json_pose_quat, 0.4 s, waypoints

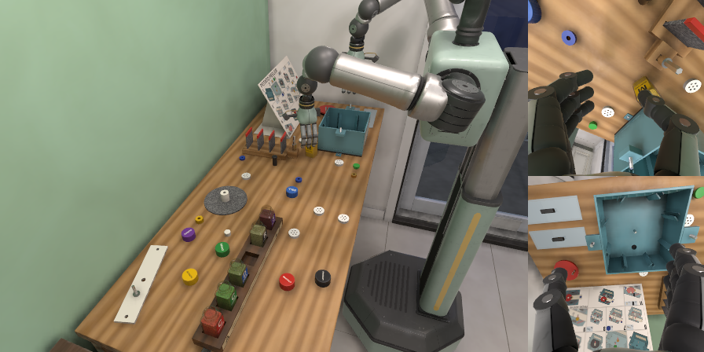R 399 -336 269, 1 0 -100, 0 100 0, 126, tips 0 -75 145, 23 74 147, 0 74 147, -23 74 147. L 522 -38 136, -1 1 -100, 49 -87 -1, 57, tips 0 38 145, 23 -37 146, 0 -37 147, -23 -37 147. Base. Camera 213 1126 859, 32 -73 -60, -93 -36 -5
{"right": {"position": [0.399, -0.336, 0.269], "rotation": [0.004, 0.000, 1.000, -0.001], "gripper": 0.126, "thumb": [0.000, -0.075, 0.145], "index": [0.023, 0.074, 0.147], "middle": [0.000, 0.074, 0.147], "ring": [-0.023, 0.074, 0.147]}, "left": {"position": [0.522, -0.038, 0.136], "rotation": [0.005, -0.967, -0.253, 0.002], "gripper": 0.057, "thumb": [0.000, 0.038, 0.145], "index": [0.023, -0.037, 0.146], "middle": [0.000, -0.037, 0.147], "ring": [-0.023, -0.037, 0.147]}, "base": [0.000, 0.000, 0.000]}

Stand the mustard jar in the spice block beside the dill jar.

{"right": {"position": [0.400, -0.337, 0.269]}, "left": {"position": [0.520, -0.116, 0.139], "rotation": [0.003, -0.984, -0.178, 0.000], "gripper": 0.058, "thumb": [0.000, 0.039, 0.145], "index": [0.023, -0.038, 0.146], "middle": [0.000, -0.038, 0.147]}}
